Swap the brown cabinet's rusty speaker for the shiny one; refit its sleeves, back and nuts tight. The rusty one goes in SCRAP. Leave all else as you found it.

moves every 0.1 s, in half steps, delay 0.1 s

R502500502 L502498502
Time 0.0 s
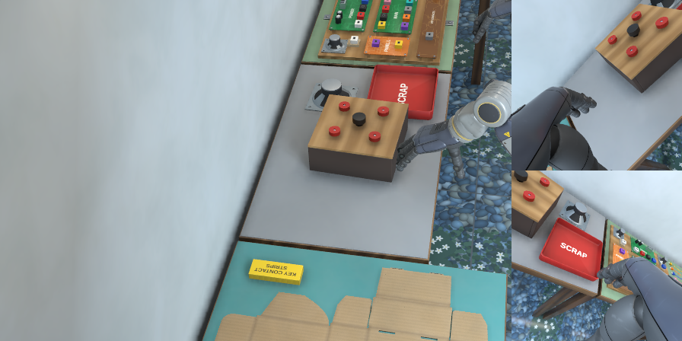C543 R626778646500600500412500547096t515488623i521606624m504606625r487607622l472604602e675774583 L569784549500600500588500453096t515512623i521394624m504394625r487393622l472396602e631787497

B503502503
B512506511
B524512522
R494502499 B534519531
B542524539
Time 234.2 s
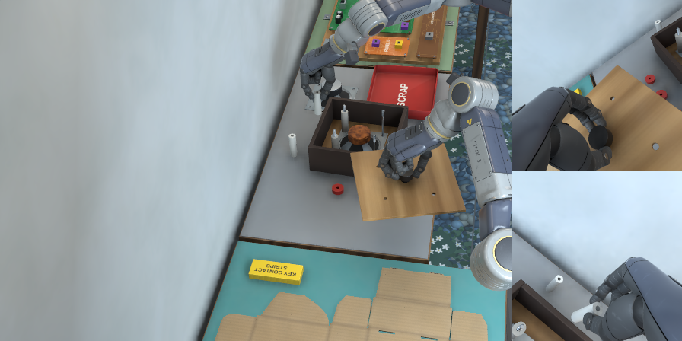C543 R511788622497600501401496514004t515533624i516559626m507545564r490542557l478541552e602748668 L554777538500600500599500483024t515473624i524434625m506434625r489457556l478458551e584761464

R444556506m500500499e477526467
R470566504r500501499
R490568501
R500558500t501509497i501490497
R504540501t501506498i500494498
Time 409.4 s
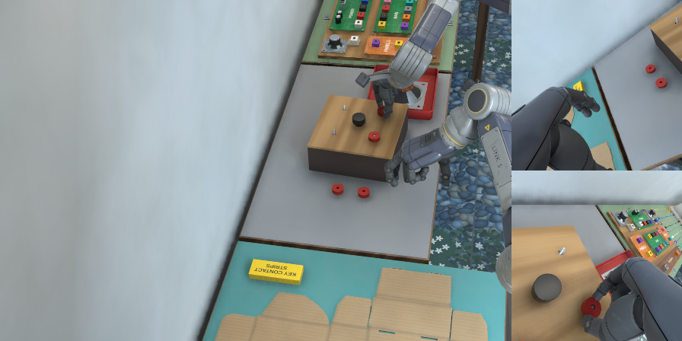C543 R553801619501600499470501595011t516529625i515566625m507545563r490543556l478541551e596739661 L560777532500600500599500483084t515503625i524404625m507404625r490460566l479461559e593754454

R496498501500418500500t500498500i500502500
R498500500500408500500t500497500i500503500e561476558
R502500502500408500500t500497500i500504500
R505498503500408502500t499495500i500502500m500499505r500498503l500499503e581484559
R505498503500408502500i500501500m500498507r500498506
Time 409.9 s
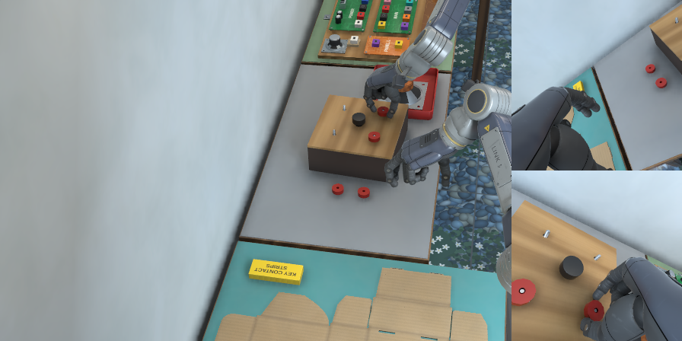C543 R552801619501600500413501550017t516525625i515570625m507545563r490543556l478541551e609733675 L560777532500600500599500483084t515503625i524404625m507404625r490460566l479461559e593754454

R504498501500412500500t499498500m500498507r500498506l501498504e572488540
R502498500498418500500m500500506r500500502l501499504
R500498500498424500500r500500502l501499504
R500498502498432500500r500500502l500500503
R500498502498438502500m499500502
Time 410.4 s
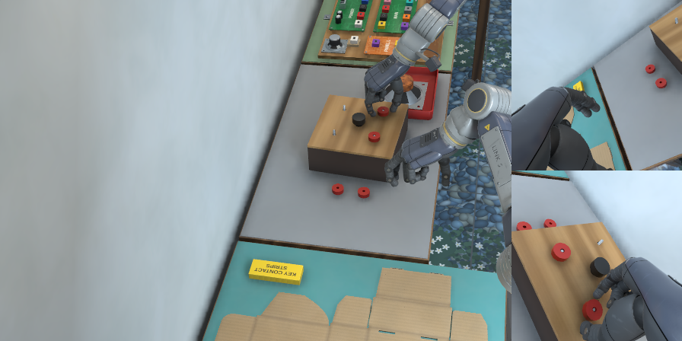C543 R552801619501600500404501471020t515522625i515571625m507543573r490540562l479539557e627730685 L560777532500600500599500483084t515503625i524404625m507404625r490460566l479461559e593754454

R500498500498438502500r500500502l500500501
R500498502500436502500r500500502e505590505
R502498500500434500500t500505500i500497500e491614495
R504500499500438500500t500506500i500496500
R504500499500446500500t500506500i500496500
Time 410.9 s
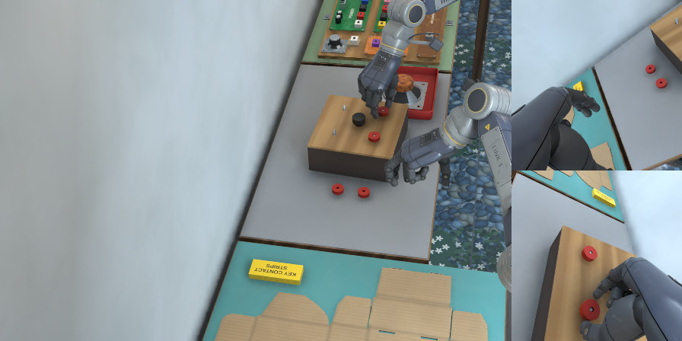C543 R552800619500600499438500422019t515523625i515571625m506543574r490540566l478539559e629747686 L560777532500600500599500483084t515503625i524404625m507404625r490460566l479461559e593754454

R502498500502480500500t500502500i500496500
R502500498502518502500t500500499i500496500
R502500500502548502500t500504499i500498500
R502498500500568500500t501509498i501495499m500500498r500500499l500500499
R502498500500576500500t501514497i501490497m500500497r500500497l501500497
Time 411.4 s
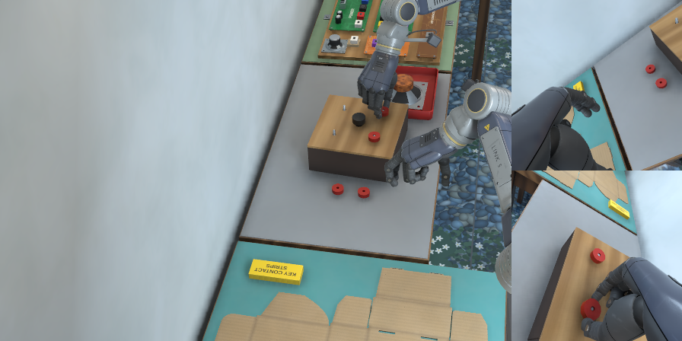C543 R552801619500600501441500419013t515526624i515566625m506543574r490540566l478539559e629749686 L560777532500600500599500483084t515503625i524404625m507404625r490460566l479461559e593754454

R502500498500574500500t503515496i502488496m500500497e504500501
R502498498498574500500m500500497r500500497l501501497
R502498498498578500500t503515496i501488496m500500497r500500497
R502498498500580500500m500500497l500500498
R499498496500586500500m500500497r500500497l500500498
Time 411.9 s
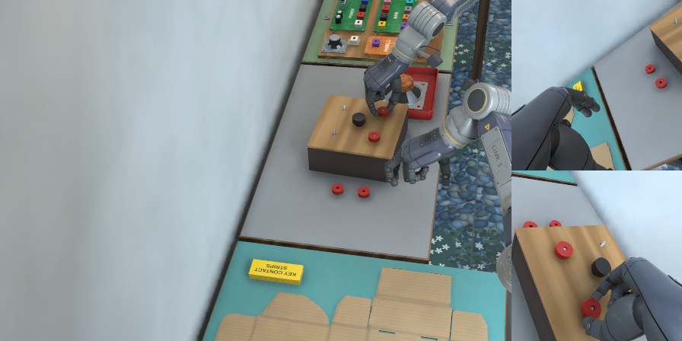C543 R552801620501600500402500478010t514529624i516565625m506543570r490540561l479540555e629747686 L560777532500600500599500483084t515503625i524404625m507404625r490460566l479461559e593754454

R499498496502590500500
R500498498502592500500t504515496m500500497r500501497l500501498e414514447
R500498498500594500500
R500498498502594500500t505515496i502488497m500501497l500501498e416496431
R500498498502594500500r500501499e420452430
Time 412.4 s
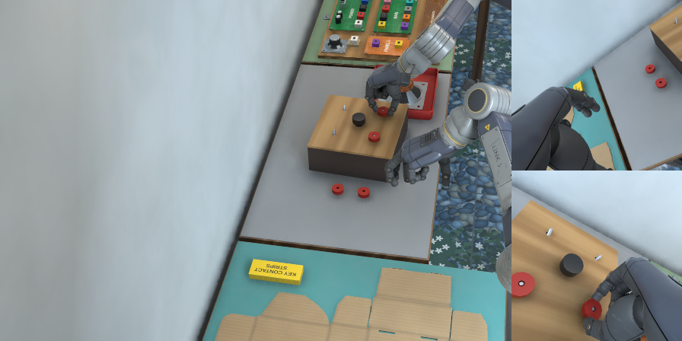C543 R552801620500600499419501559010t513528624i515564625m506543565r490541558l479541552e610752674 L560777532500600500599500483084t515503625i524404625m507404625r490460566l479461559e593754454

R500498498502582500500e437436442
R500498498502566498500e455452450
R500496498500542498500t506515496m500501499r499501499l500501500e473474467
hold
hold
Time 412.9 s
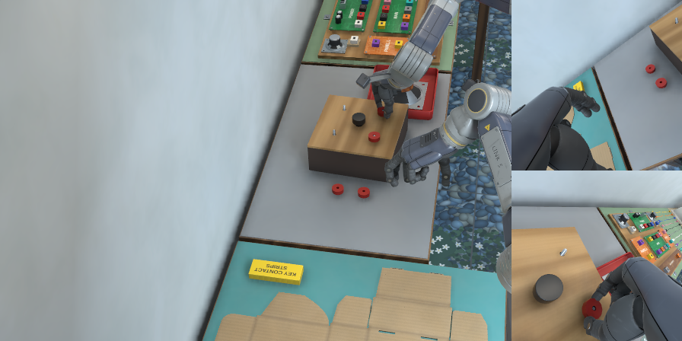C543 R552801619500600500473500596011t513529624i515565625m506545563r490542556l478541551e595741661 L560777532500600500599500483084t515503625i524404625m507404625r490460566l479461559e593754454

hold
R502500500500500500500
hold
hold
R500498500
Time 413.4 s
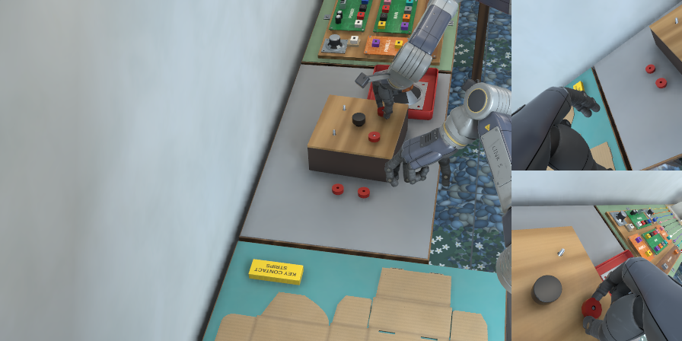C543 R552801619499600500474500597011t514529624i515565625m506545562r490542556l478542551e595741661 L560777532500600500599500483084t515503625i524404625m507404625r490460566l479461559e593754454

hold
R500498498500492498500t503507498i501493498e500488500
R498498498500478498500t500501500i500500501e508478511
R498498498500450500500t500498500i500501500
R500498500500418500500t500497500i500502500e545472550
R502500502500400498500t500496500i500503499
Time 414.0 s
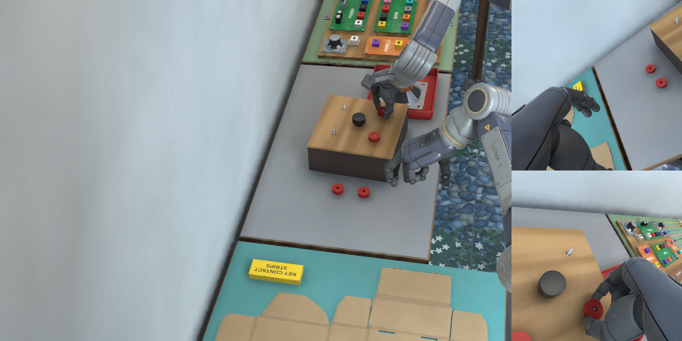C543 R552801619500600500455500589013t513528624i515567626m506545562r490542556l478542551e598737664 L560777532500600500599500483084t515503625i524404625m507404625r490460566l479461559e593754454

R504500501500394498500t500495500i500504500m500499503r500499502l500499501e583478573
R504498501500394500500t501496500m500499506r501497503l501498505
R504498501498400500500t501498500m500500506r500499506l500499503e589486556
R502500502498408498500m500500506r500499504l501498503
R502500502500422500500m500500502l501498503
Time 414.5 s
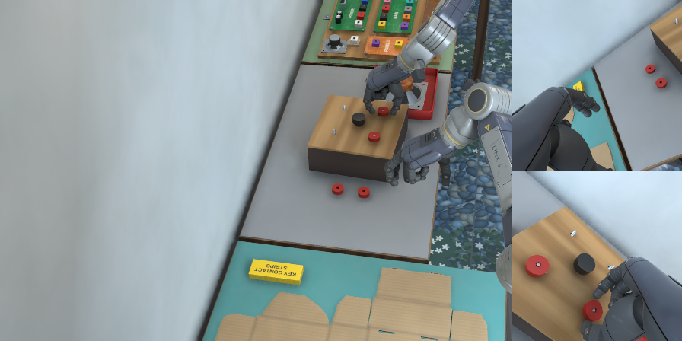C543 R552801619500600500401500513021t515522624i515571626m506544568r490540560l478540555e619731681 L560777532500600500599500483084t515503625i524404625m507404625r490460566l479461559e593754454

R502498500498432500500m500500502r500500502e539488517
R500498500498436500500m500500502r500500502
R498498502498438500500r500500502l500500502
R500498502500440500500m500500502r500500502
R502500500500438502500m500500502r500500502e503580506
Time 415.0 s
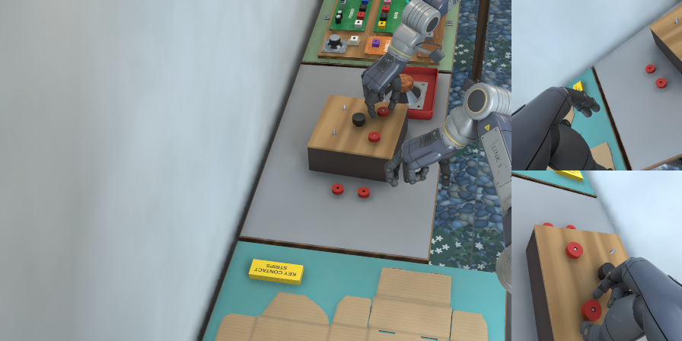C543 R552801619501600500414501448021t515522624i515571626m506544572r490540564l479538558e629730685 L560777532500600500599500483084t515503625i524404625m507404625r490460566l479461559e593754454

R502500498498438502500m500500502l500501501e494596499
R502498500498442500500
R502498500500452500500
R502500500502474500500
hold
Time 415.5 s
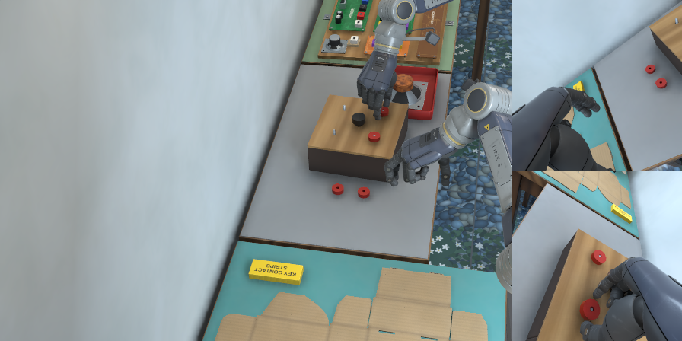C543 R552801619500600499453499412021t515522624i515571626m506544574r490540566l478539560e627748685 L560777532500600500599500483084t515503625i524404625m507404625r490460566l479461559e593754454

R504498499
Rt500505500i500494500
hold
Rt500505500i500494500
Rt500504500i500496500
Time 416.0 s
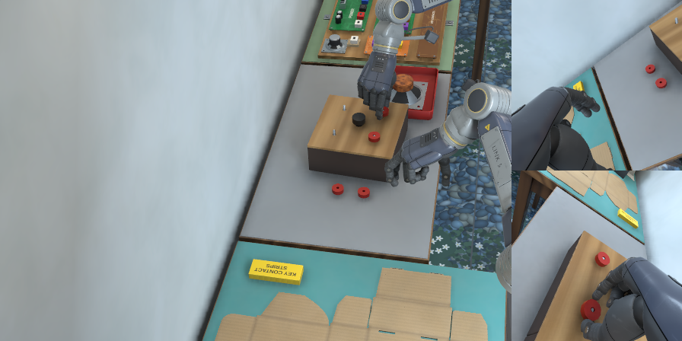C543 R552801619500600500456500410015t515525624i515567626m506544574r490540566l478539560e626748685 L560777532500600500599500483084t515503625i524404625m507404625r490460566l479461559e593754454

Rt501503499i501496499
Rt501509498i501490497m500500498r500501498l501500498
Rt501516495i502484494m500500497r500500497
Rt502518495i503483494m500500497r500500497l501500497
R502498500500506502500t502519495i503483494m500500497r500500497
R502498500500520502500m500500497r500500497l501500498
R502498500500536500500m500500497r500500497l500500498
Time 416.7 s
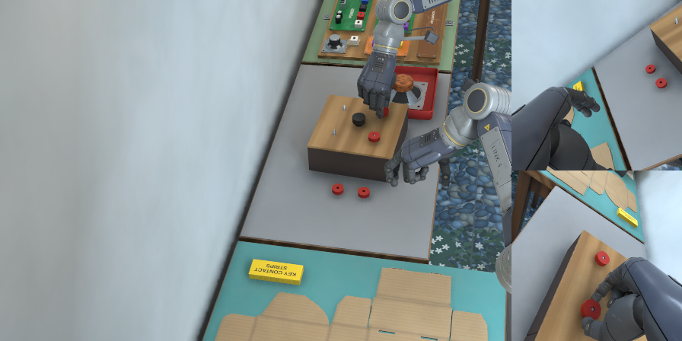C543 R552801619500600500454500411011t515527624i516563625m506544570r490540562l479539557e627748685 L560777532500600500599500483084t515503625i524404625m507404625r490460566l479461559e593754454

R500498500500554500500m500500497r500500497l500500498e520460511
R502500500500566500500
R502500500500570500500m500500497r500501497l500501498e505454503
R502498498498568500500e496500501
R502500498500566500500m500500497l500501498e487522496 Le498500500
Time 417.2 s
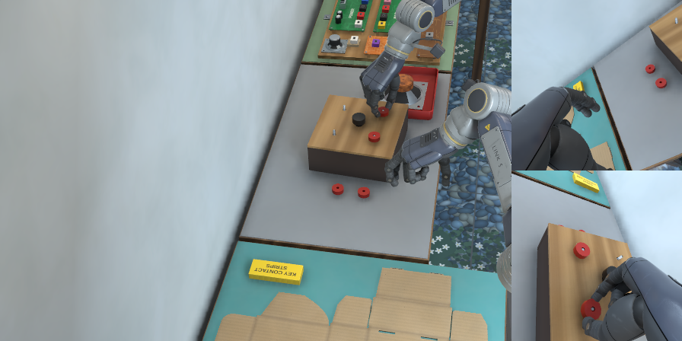C543 R552801619500600501416501445011t514528624i516563625m507544566r490540558l479540553e630738687 L560777532500600500599500483084t515503625i524404625m507404625r490460566l479461559e593754454

R502498500500574500500
R502498498500582500500t504518495m500501498r499501499l500501499
R502500498500586500500e435510469
R502498498500590500500
R500498498500592500500r500502499
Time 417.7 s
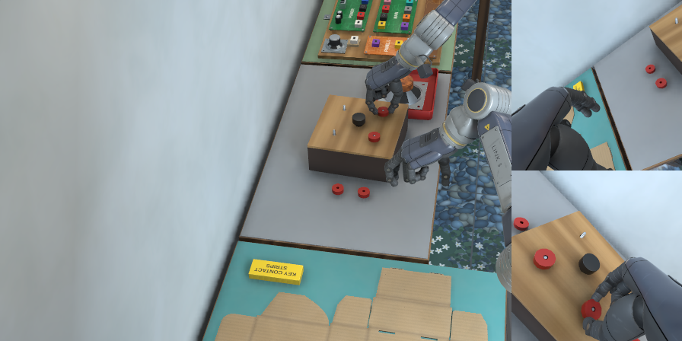C543 R552801619500600500401500515011t514528624i516563625m507545562r490541556l478541551e621742682 L560777532500600500599500483084t515503625i524404625m507404625r490460566l479461559e593754454

R500500498500594500500e414514433
R502498498502590500500
R502500498502582498500t507518495e435484438
R502500498500574498500e444452443
R504498497502564498500t511518495e456444446
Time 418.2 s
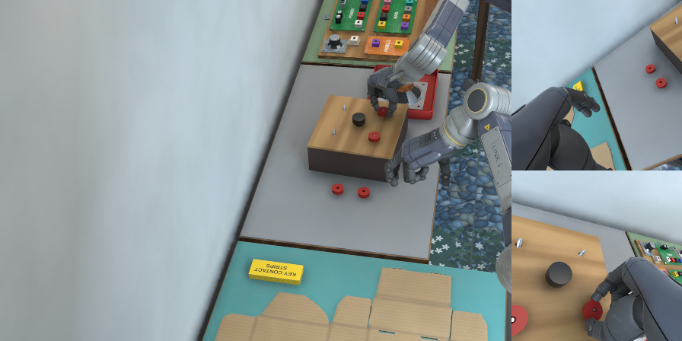C543 R552801619499600500445500583011t510528624i516563625m507545562r490543556l478542551e601743667 L560777532500600500599500483084t515503625i524404625m507404625r490460566l479461559e593754454

R504498497502544498500e473462463
hold
Rt513518495
hold
Rt512517495i501485495
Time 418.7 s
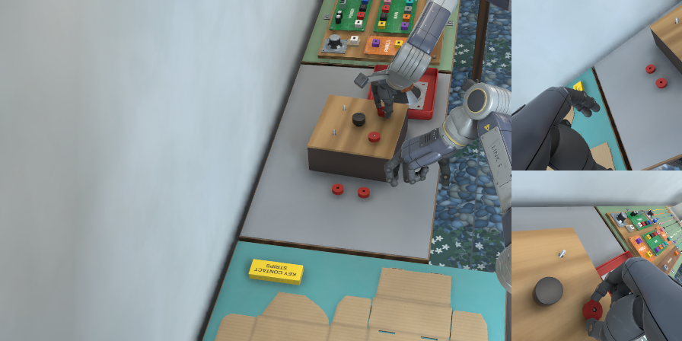C543 R552801620500600501474499597011t509528624i516563625m507545562r490543556l478542551e595735660 L560777532500600500599500483084t515503625i524404625m507404625r490460566l479461559e593754454

R501498496498492498500t505508498i500493498e502482500
R503498495498476498500t500499500i500501500e509464507
R504498497500456500500t500498500i501501500
R504500499500442500500t500496500i501502500e531478534
R504500501500436498500t500496500i500502500e538492541
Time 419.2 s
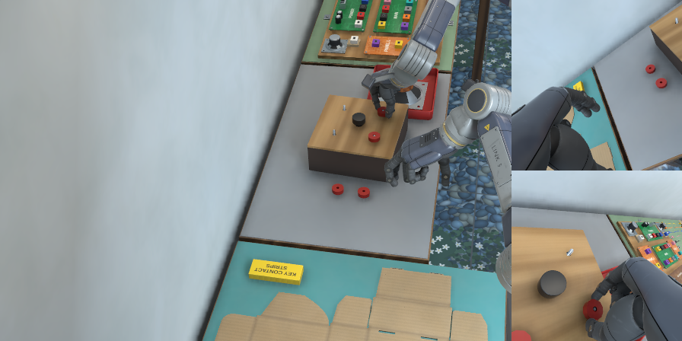C543 R552801619500600500456500590013t509527624i516566625m507545562r490543556l478542551e597730662 L560777532500600500599500483084t515503625i524404625m507404625r490460566l479461559e593754454

R504498501500434498500t505501501i498501500m500498509r500498507l501498506
R502498500498438500500t506504500i499498499m500499512r500497510l501498508
R502500500498444502500t505510499i500491498m500500508r500498507l501499505
R502498500500472502500t503515496i502485496m500501499r500501500l500500499
R502498502500512500500t502518495i503483495m500500497r500500497e491496491
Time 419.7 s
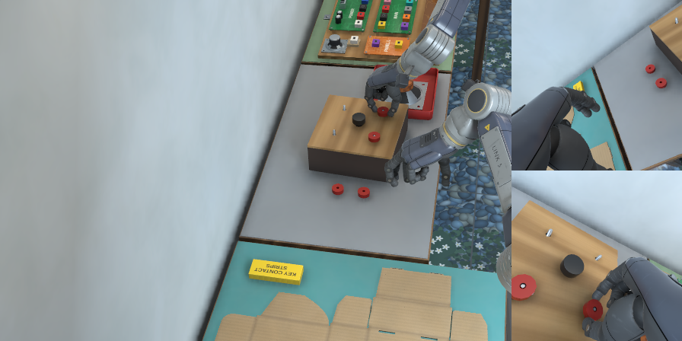C543 R552801619500600500413500549013t515527624i515566625m507544573r490540564l479539558e609728674 L560777532500600500599500483084t515503625i524404625m507404625r490460566l479461559e593754454

R500500500500538500500t500516495i502484495m500500497r500500497
R502498500500550500500t500511497i501490497m500500497r500500497l501501498
R502498502500562500500t502507498i500494498m500500497l501501498e453510456
R504500501500570500500t504509498i501491498m500500497r500501497l501501498
R504498499500570500500t505508499i500494499m500500497l500501498
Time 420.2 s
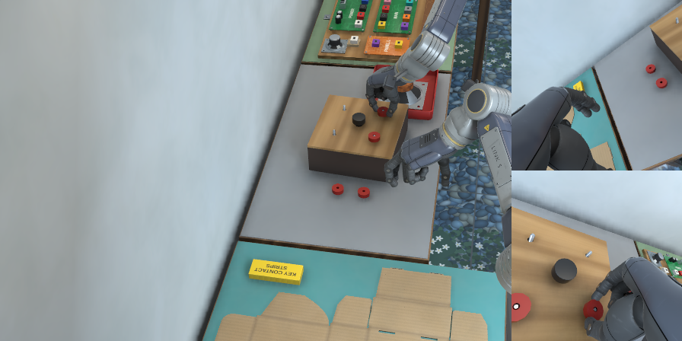C543 R552801619500600500435500576011t511528624i516565625m507544567r490541560l479540554e602730667 L560777532500600500599500483084t515503625i524404625m507404625r490460566l479461559e593754454

R502500500500564498500t505509498i500492498m500500497r500501497l500500498e463502453
R502500500500542498500t506511497i501489497m500501498l500501498e477482465
Rt508513497i501487497m500501498r500501498
Rt509515496i501486496
R504498499500500500500t510517496i501484495
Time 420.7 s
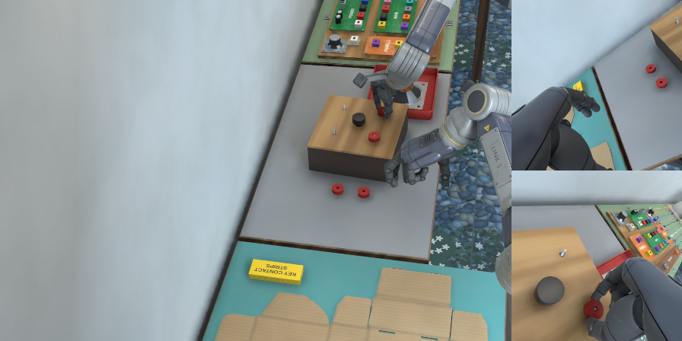C543 R552801619500600500475500597011t509529623i517565625m507545563r490542556l478542551e595730659 L560777532500600500599500483084t515503625i524404625m507404625r490460566l479461559e593754454

R504500499t509515496i501485495
R504498499t504507498i500493498
Rt500499500i500501500
R504496499t500498500i500502500
Rt501497500i500503500e499486496
R504490501t501496500i500503500e501474494
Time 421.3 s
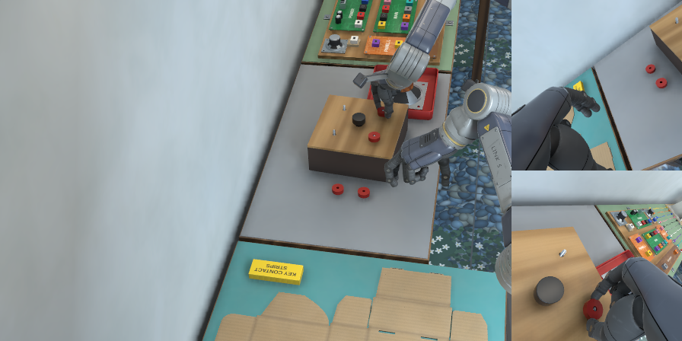C543 R552800619500600500475500597013t509528623i517567625m507545562r490542556l478542551e595730658 L560777532500600500599500483084t515503625i524404625m507404625r490460566l479461559e593754454

R502480500t502494500i499505500m500499504r500498502l500499501e501472492
R499464494t504495501i499505500m500499506r500498506l501498505e503472495
R496448486500494500500t504497501i499503500m500500506r500499505l500499504e503470492
R489458467500472500500m499500506r500500503l500499502e498478488
R482484444500446500500t502500500m499500505r500500502l500498503e494488485
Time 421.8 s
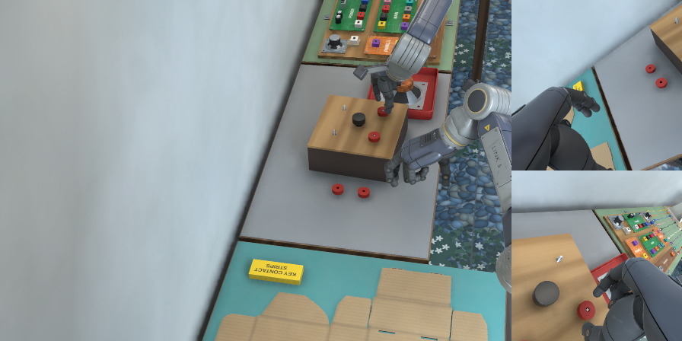C543 R552793617500600500473500596023t513521624i516573625m507544568r490540561l479540555e595722657 L560777532500600500599500483084t515503625i524404625m507404625r490460566l479461559e593754454

R478504426500432500500m500499504e489496481
R473512419500428500500t501500500m500500502r500500502e486516488
R472516417500426502500r500500502l501500502
R473518419498426502500m500500501
R474516419498426500500r500500502e490516489
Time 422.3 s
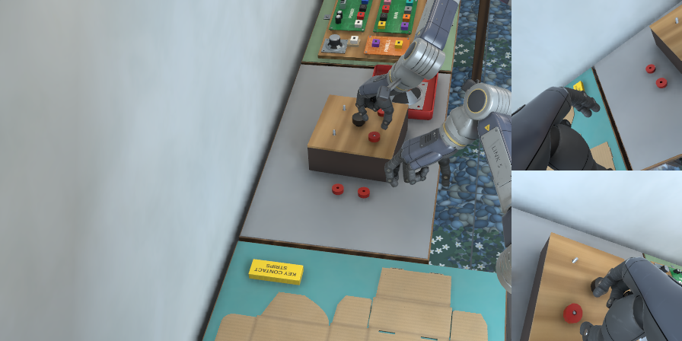C543 R544793598501600501422500562022t515521624i515574625m506544574r490540564l479538558e592723652 L560777532500600500599500483084t515503625i524404625m507404625r490460566l479461559e593754454

R474516419498426500500l500501501e490516489
R476524427498428502500e491526493
R479532438498432502500e494530499
R486544456498452500500e491536493
R490556471498480500500e488538486
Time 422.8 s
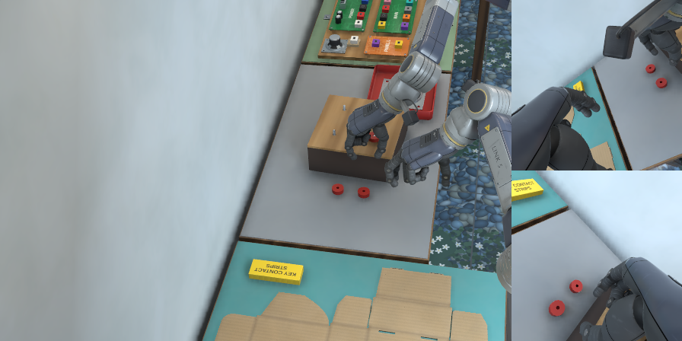C543 R537800576500600501400500498022t515521624i515574625m506543574r491540566l479539560e589728649 L560777532500600500599500483084t515503625i524404625m507404625r490460566l479461559e593754454

R496552484
R499534494
R502516500
hold
R502500502
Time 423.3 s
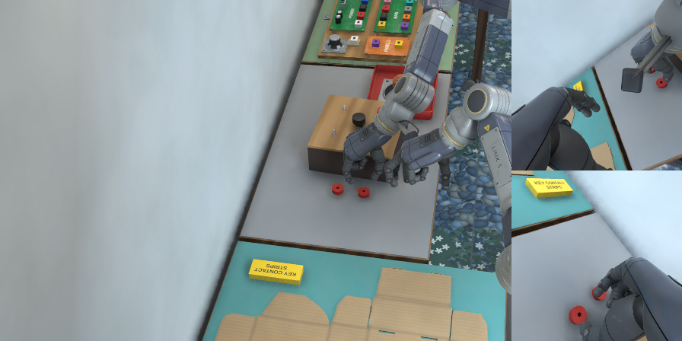C543 R535811572501600500401501489022t515521624i515574625m506543574r491540566l479539560e587736646 L560777532500600500599500483084t515503625i524404625m507404625r490460566l479461559e593754454

R502500502
hold
hold
R502498502
R503498504
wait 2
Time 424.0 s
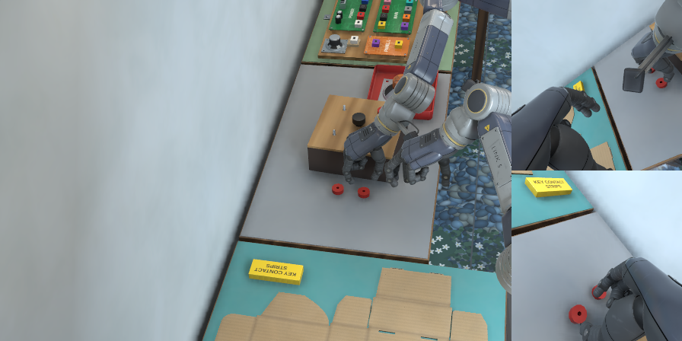C543 R536811572500600500401500489022t515521624i515574625m506543574r491540566l479539560e587736647 L560777532500600500599500483084t515503625i524404625m507404625r490460566l479461559e593754454

R502508500
R502520500500500502500
R502532500
R504538499
R504534499
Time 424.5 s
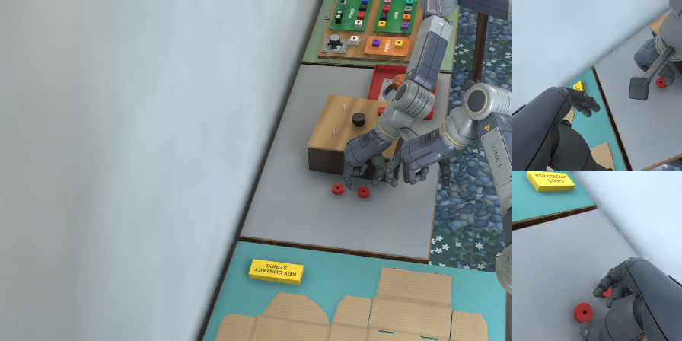C543 R536816572500600500401500489022t515521624i515574625m506543574r491540566l479539560e587739646 L560777532500600500599500483084t515503625i524404625m507404625r490460566l479461559e593754454

R502524500
R502512502
hold
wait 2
Rt500505500i499495500
hold
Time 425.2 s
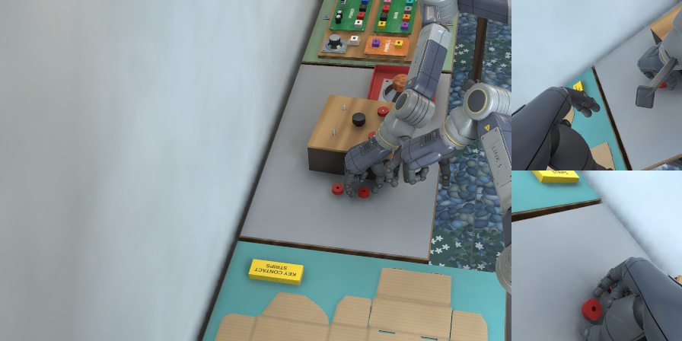C543 R536821572500600500401500489022t515521624i515574625m506543574r491540566l479539560e587743645 L560777532500600500599500483084t515503625i524404625m507404625r490460566l479461559e593754454

Ri500495500
Rt500504500i500494500
Rt500504500i500494500
Rt500504500i500494500
Rt500502499i500497499
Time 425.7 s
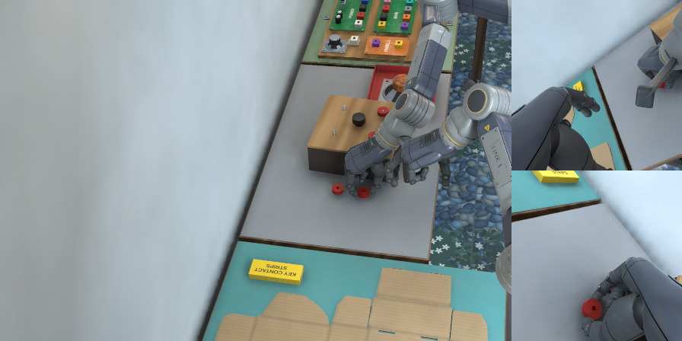C543 R536821572500600500401500489013t515527624i515566626m506543574r491540566l479539560e587743645 L560777532500600500599500483084t515503625i524404625m507404625r490460566l479461559e593754454

Rt501506498i501493498m500500498r500500499l500500499
Rt501511497i502489496m500500497r500500497l500500497
Rt501512497m500500497l501500497
R502494502i502489497m500500497r500500497
R502484502t501512497m500500497r499500497l501501498
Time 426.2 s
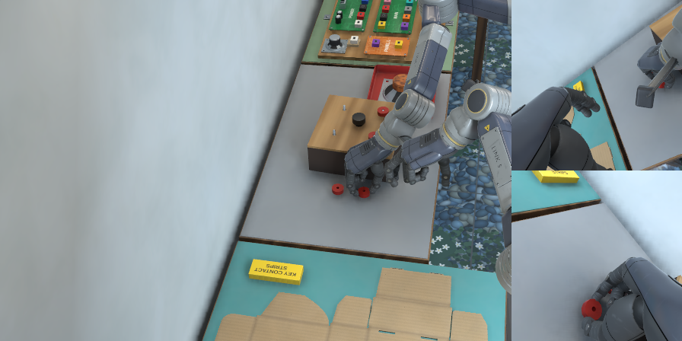C543 R536821572500600500401500489011t515527624i515564625m506543572r491540563l479539557e587743645 L560777532500600500599500483084t515503625i524404625m507404625r490460566l479461559e593754454

R502466500m500500497l500500498
R502444500m500500497r500500497l500500498
R503430504m500500497l500500498e505458509
R502422512m500500497r500501497l500501498e510452517
R499426522500492500500e518456528
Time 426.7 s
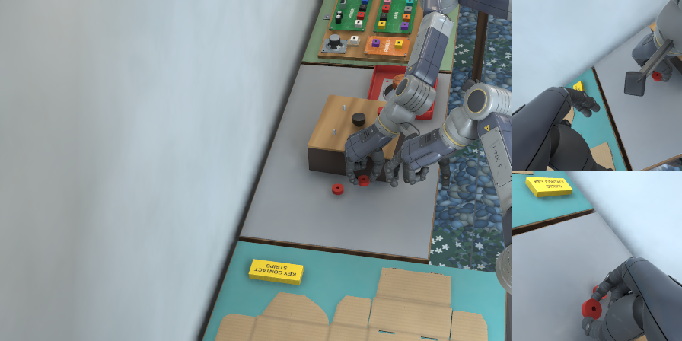C543 R536810572499600500401500489011t515528624i516564625m507544567r490540559l479540554e588736647 L560777532500600500599500483084t515503625i524404625m507404625r490460566l479461559e593754454

R497436535500478500500t502512497m500501497l500501498e528466544
R496452543500462500500e536480556
R497470549500448498500r500501499l500501499e543490563
R495478551500440500500e542500557
R494484555500440502500e540522553
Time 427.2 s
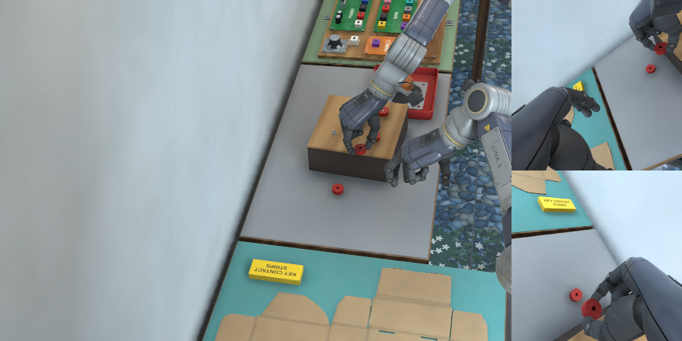C543 R535795581500600500407500463011t515528624i516564625m507545563r490541557l478541551e596728660 L560777532500600500599500483084t515503625i524404625m507404625r490460566l479461559e593754454

R494492559500442500500r499501499
R492494562500440500500e525576535
R491496564500438500500e515580518
R492498570502434500500
R492496574502430502500
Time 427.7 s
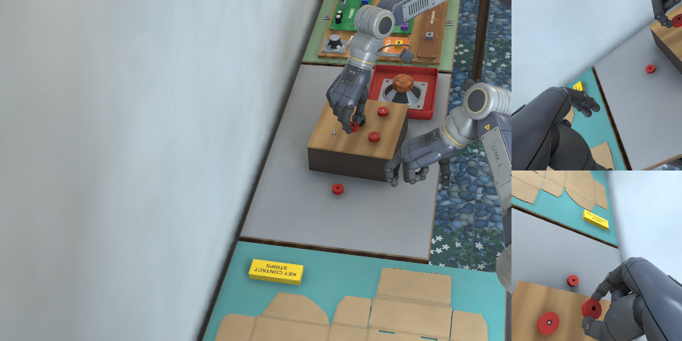C543 R532792598500600500442500419011t515528624i516564625m507545563r489542556l478542551e604742671 L560777532500600500599500483084t515503625i524404625m507404625r490460566l479461559e593754454

R492494574500426502500
R492496574500426500500
R492496570502432500500e452484448
R494496561502440502500e452474446
R496494547502452502500
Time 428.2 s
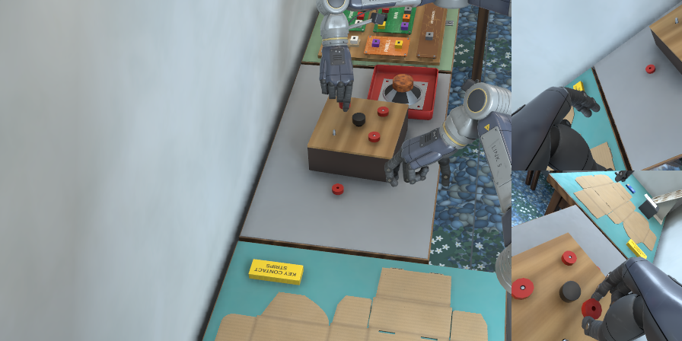C543 R529791619500600499505499400011t515528624i516564625m507545563r489543556l478542551e598747663 L560777532500600500599500483084t515503625i524404625m507404625r490460566l479461559e593754454

R498496531502468500500
R501496518502482500500
hold
R502500502
hold
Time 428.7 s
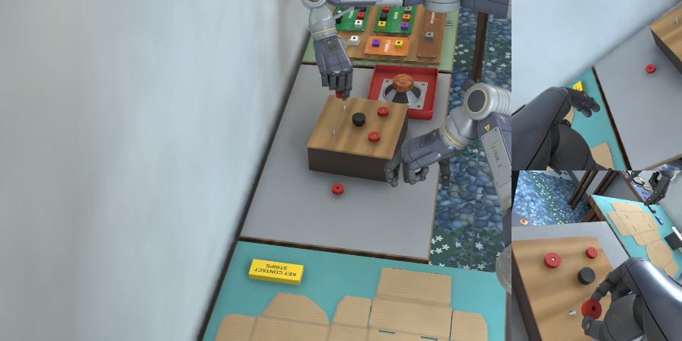C543 R528790626500600499532499405011t515528624i516564625m507545563r489543556l478542551e591743655 L560777532500600500599500483084t515503625i524404625m507404625r490460566l479461559e593754454

R502498500502500500500
hold
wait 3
R504500499
hold
hold
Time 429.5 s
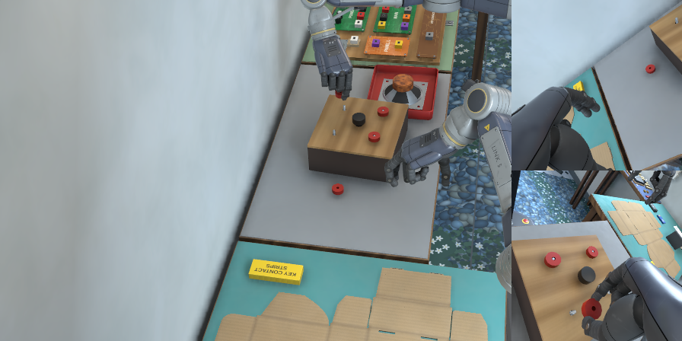C543 R528790626500600500532500405011t515528624i516564625m507545563r489543556l478542551e591743654 L560777532500600500599500483084t515503625i524404625m507404625r490460566l479461559e593754454

R504498499t503511497r500501500
hold
R504500499 Le493508505
R506504501
R508508503
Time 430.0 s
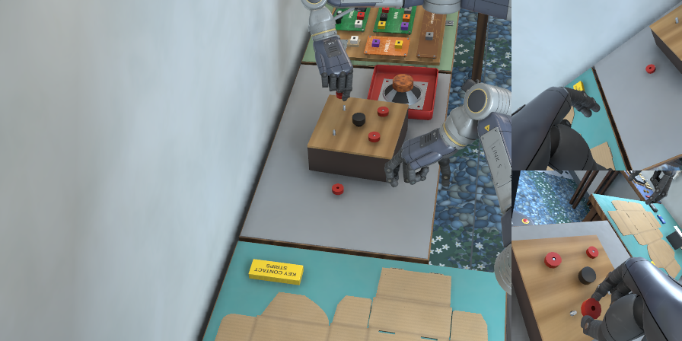C543 R528791626500600500532500405011t517528624i516564625m507545563r490543556l478542551e591744654 L560778532500600500599500483084t515503625i524404625m507404625r490460566l479461559e592754454

R508516503
R510526503498500500500
R510522503t500511498i501489497
R506514501
R504508499
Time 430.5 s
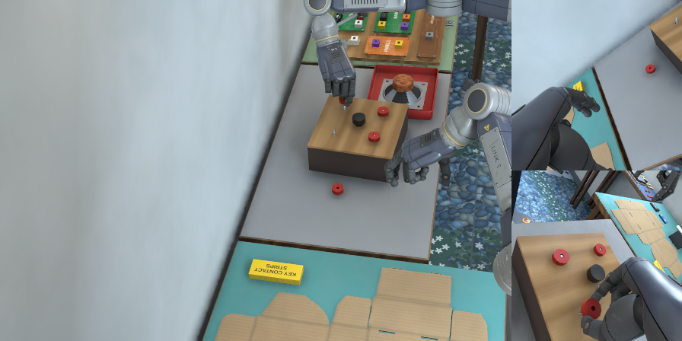C543 R530796627500600499532499405011t517528624i515564625m507545563r490543556l478542551e593747657 L560777532500600500599500483084t515503625i524404625m507404625r490460566l479461559e592755455

hold
hold
R502498500
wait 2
R504502499503500504500
R504506499505500505500
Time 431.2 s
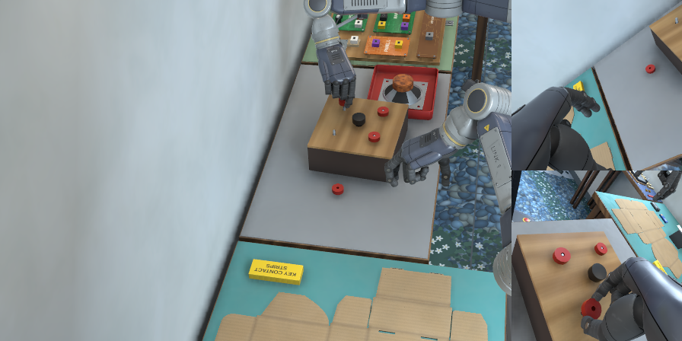C543 R530797627500600499532499405011t516528624i515564625m507545563r490543556l478542551e593748657 L560777532500600500599500483084t515503625i524404625m507404625r490460566l479461559e592755455

R502508500
R502508500
R502506500
Rt500511497
hold
